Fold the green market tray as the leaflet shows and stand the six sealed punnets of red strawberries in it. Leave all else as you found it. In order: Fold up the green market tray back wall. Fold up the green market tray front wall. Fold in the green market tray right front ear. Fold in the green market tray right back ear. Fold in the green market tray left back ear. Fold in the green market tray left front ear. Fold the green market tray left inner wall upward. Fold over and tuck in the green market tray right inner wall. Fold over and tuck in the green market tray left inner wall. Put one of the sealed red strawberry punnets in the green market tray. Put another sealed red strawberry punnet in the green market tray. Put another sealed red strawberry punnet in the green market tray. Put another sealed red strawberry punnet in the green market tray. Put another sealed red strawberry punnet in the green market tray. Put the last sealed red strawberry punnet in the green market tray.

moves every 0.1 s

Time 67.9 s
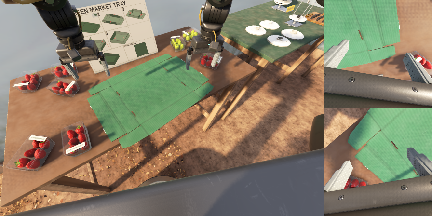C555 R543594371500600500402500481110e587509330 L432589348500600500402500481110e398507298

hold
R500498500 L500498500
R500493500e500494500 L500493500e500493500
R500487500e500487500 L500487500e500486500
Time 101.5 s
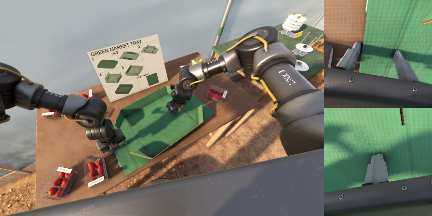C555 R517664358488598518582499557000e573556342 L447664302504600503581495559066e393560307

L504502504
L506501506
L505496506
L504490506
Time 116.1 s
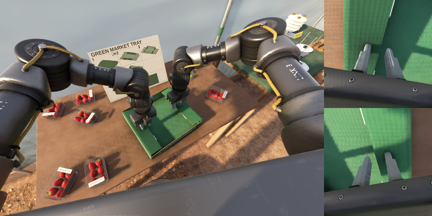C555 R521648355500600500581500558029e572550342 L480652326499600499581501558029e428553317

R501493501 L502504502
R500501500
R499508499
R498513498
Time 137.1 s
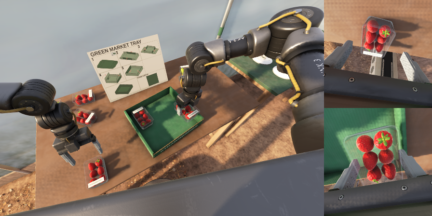C555 R531638342500600500581500559078e585543339 L425640283518591463590500544096e364548283

hold
hold
hold
R501499500
R501499499
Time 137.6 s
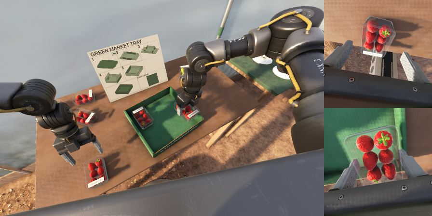C555 R531638342500600500581500559078e585543339 L425640283518591463590500544096e364548283

hold
hold
hold
R500514501 L506509485500501500500
R500528501 L510518471
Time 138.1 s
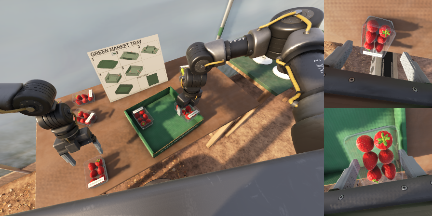C555 R531640342500600500581500559078e585545339 L426641281518591463590500543096e364550284

R501535500 L510526470500501500500
R500533500 L507531478500501501500
R500529500 L504530488
R500522500 L502525495
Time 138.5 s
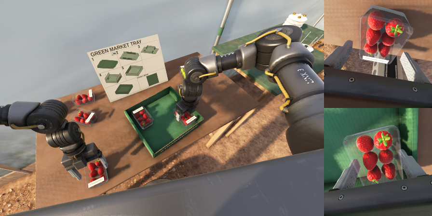C555 R531654342500600500581500559078e584555340 L429653271517591463591501542096e366561284

R500514499 L500516499e502509501
R500508499500500500505 L500509500500500500479
hold
hold
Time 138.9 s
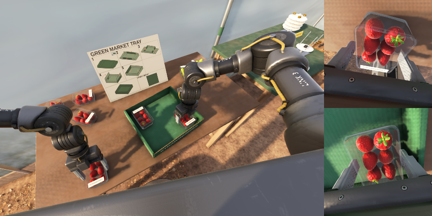C555 R531658342500600500581500559083e583558340 L429658271517591463591501542078e367563285

hold
R500497500 L500497500
R500483500 L500484500
R500466500 L500469500
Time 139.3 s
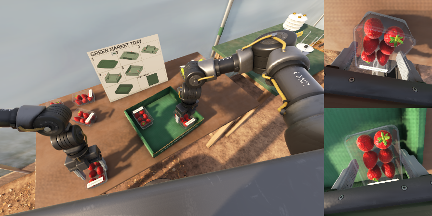C555 R531655342500600500581500559083e584556339 L429655271517591463591501542078e366562285

R502451501e508464499 L501454500e497485498
R506446503e513459497 L505448501500500500500e497461500
R522455513e525466491 L517451510500498499500e510454512
R540470523499500500503e536477487 L533460521500497500500e524464524
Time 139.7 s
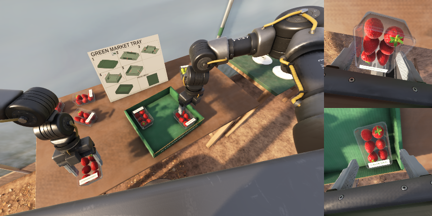C555 R535635345500600501581499559083e590542339 L433636273517592464590500543078e367547286

R553484531 L548476531499496500500e536483534
R557491534500500500505 L556490536499496500500e545493539
R556495533 L556498536500496500500e547500537
R552494532 L555499536500495500500e548502533
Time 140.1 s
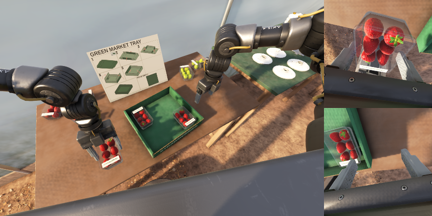C555 R556631358500600500581500559088e605538331 L453629286519591464588501548078e383543300

R547493529 L555499536501495499500e549501528
R542495524 L555500535501495499500
R536496521500500500500 L555500536500495500500
R529497517500500500503 L553500534500495500500
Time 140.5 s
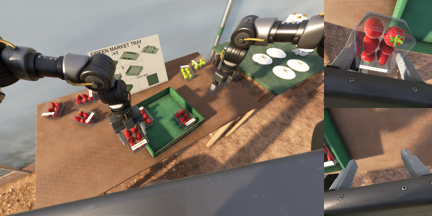C555 R575628369500600500581501559088e613537327 L476629302522591465584501554078e405544312

R516498510 L547503531501496500500
R505499503 L539508526501497499500
L525516517501498499500
L512523508
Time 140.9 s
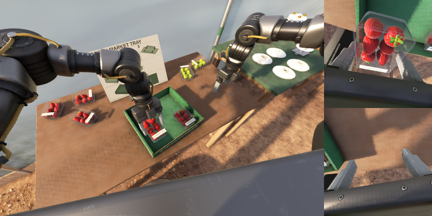C555 R579628372500600500581500559091e614537327 L493632313523591466582501558078e421547316

L503517503
L500507501
hold
hold
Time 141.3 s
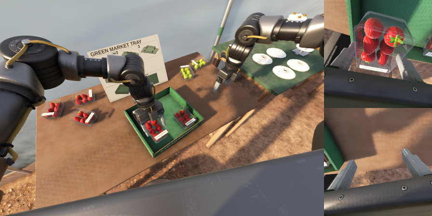C555 R579628372500600500581500559091e614537327 L494637314524591467581500558078e423550316

hold
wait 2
R499500499
hold
hold
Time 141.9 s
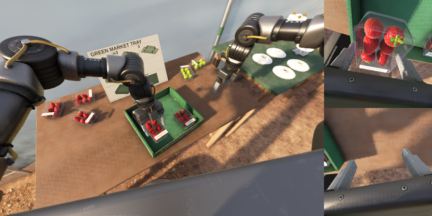C555 R579628371500600500581500559091e614537327 L494637314524591467581500558078e423550316

hold
L499514500500499500500
L498528500e503515500
L499535500e506520500
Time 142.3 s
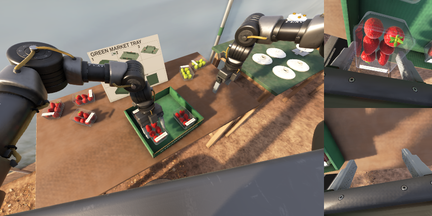C555 R579628371500600500581500559091e614537327 L494645314524591467581500559078e424554316

L499534500
L499529499
L500521500
L500514500500500500500
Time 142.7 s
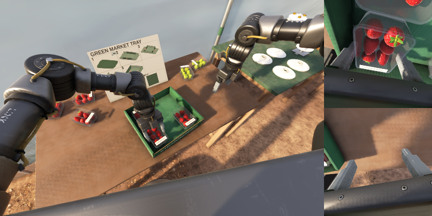C555 R579628371500600500581500559091e614537327 L494656314524591467581500559078e426562316

L500508499500500500505
L500503500
hold
hold
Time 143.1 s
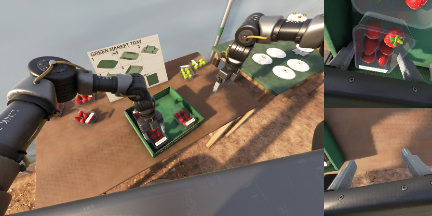C555 R579628371500600500581500559091e614537327 L494657314524591467581500559083e426563316

L499497500
L499482500
L499464500
L497449499500499501500
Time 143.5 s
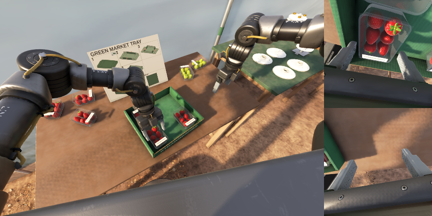C555 R579628371500600500581500559091e614537327 L493647314524591467581500559083e425559316

L491446498500498501500
L470460497501494503500e466469495
L448480495502490505503e450480489
L435495493503487505500e441490482
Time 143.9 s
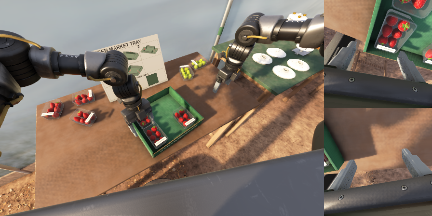C555 R579628371500600500581500559091e613537327 L478633312522594472574502568083e411546314

L432502492503487505505e442494478
L432504492503487506500
L433504492503487507500
L434504493503487507500
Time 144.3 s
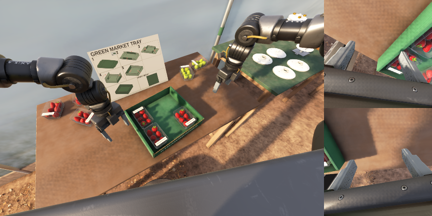C555 R579628371500600500581500559091e614537327 L450634309519596481559504581088e387544303

L433504493503487506504
L432504492503486506500e456494462
L432504492504486507500
L433504493504487507500
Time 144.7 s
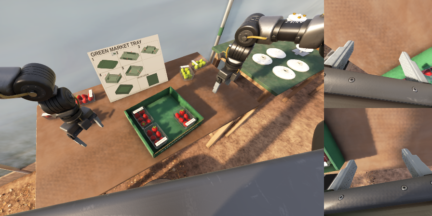C555 R579628371500600500581500559091e614537327 L422637306513599490541504591092e367543287

L433504493503487507504
L433504493503487506500
L433504492503487506500e471500454
L439503493503488506500e478499460
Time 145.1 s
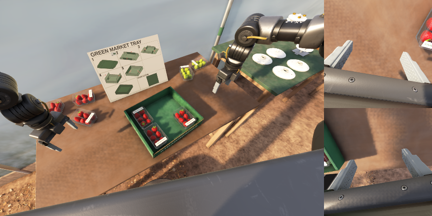C555 R579628371500600500581500559091e614537327 L393638302506600496523503597096e353544267

L446503494503489506500e484500467
L456502495503491505500
L463501496502493504503
L479501498501496503500
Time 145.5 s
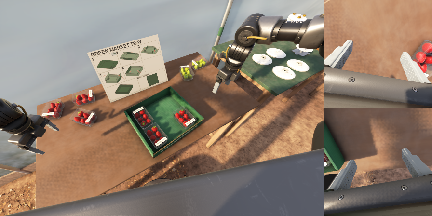C555 R579628371500600500581500559091e614537327 L376639300500600499510500599096e347544254

L492501500
hold
L501500500
hold
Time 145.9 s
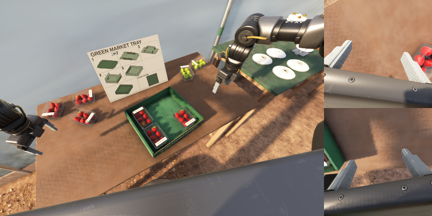C555 R579628371500600500581500559091e614537327 L375639300499600500510500599099e347544253

hold
hold
B504500495
B517500482
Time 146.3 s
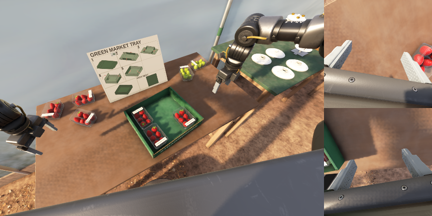C555 R579628372500600500581500559091e613537328 L375639301499600500510500599099e347545253

L501500502 B532499466
R502504505 B542498454
B544498453
B537499463
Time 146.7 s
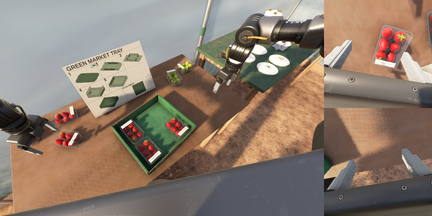C555 R579629371500600499581501559091e613537324 L375640300499600499510501599099e347544247

B522500478
R499494492
R498493490
hold
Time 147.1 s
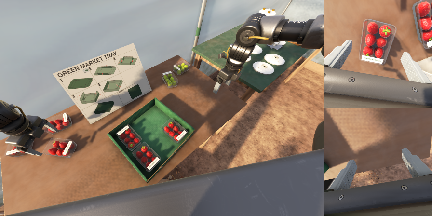C555 R579628370500600500581500559091e615536325 L376639299499600500510500599099e347544252

L500498496
hold
hold
hold
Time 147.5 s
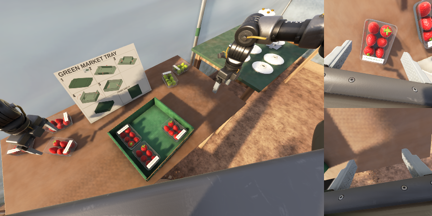C555 R579629371500600499581501559091e614537325 L375640300499600499510501599099e347544252

L500499497
hold
hold
L506515500
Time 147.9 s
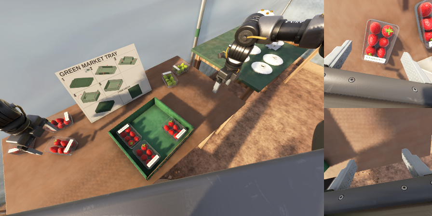C555 R579628372500600500581500559091e614537328 L375640301499600500510500599099e347545255

L510530500
L509535498
L505532497
L502527497
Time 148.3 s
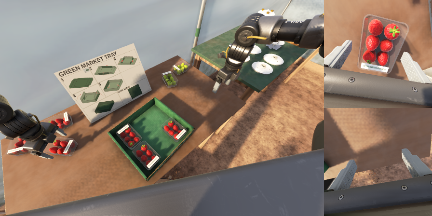C555 R579628372500600500581500559091e614537327 L379654299499600499510501600099e348551258

L501522499
L500515501
L500508501501500499477
hold
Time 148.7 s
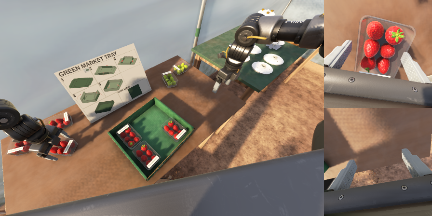C555 R579628371500600500581500559091e614537326 L379659299500600500510500599092e349555258

L500500499500500500500
hold
L500497500
L500484500
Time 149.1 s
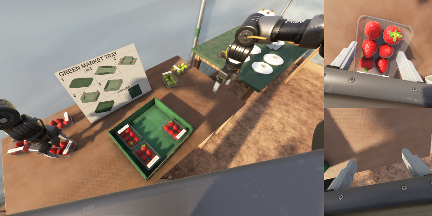C555 R579628372500600500581500559091e614537327 L379658299500600500510500599078e349555259

L500468500e496481494
Re500500500 L501453500e496474491
L506446500e498472493
L523450501500503500500
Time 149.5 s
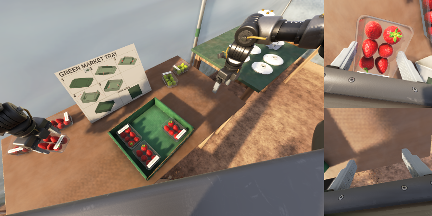C555 R579628372500600500581500559091e614537327 L380639299500600501510499599078e348546255

L542461503500507500500
L557478504499509500500
L565491504499510500500e528490551
L568498504499511500500e537492558
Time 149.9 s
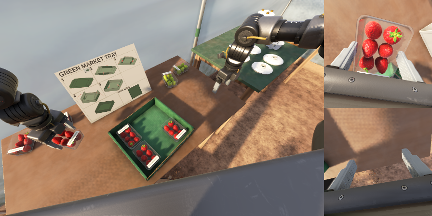C555 R579628371500600500581500559091e614537327 L404631301500600500523500597078e355539269

L567499504500511500500e541495557
L568500503500511499500e549497556
L568500503500511499500e556498554
L567499503500511500500e561498550
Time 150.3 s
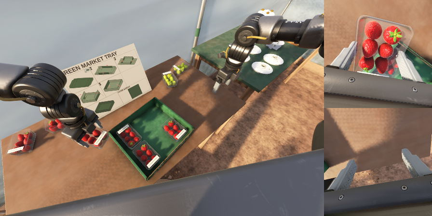C555 R579628372500600500581500559091e614537327 L432631303500600500539500592078e375537293

L568499503500511500500e566496545
L567500504500511499500e569488536
L567499504500511499500e569488530
L566498503500511500500e568495524
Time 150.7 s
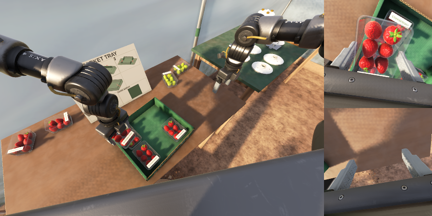C555 R579628371500600500581500559091e614537327 L460631304500600500553500585078e403534310

L566498503500511500500e566501518
L565500503500510499500e566502511
L564500503500510499500
L558502503500509500500
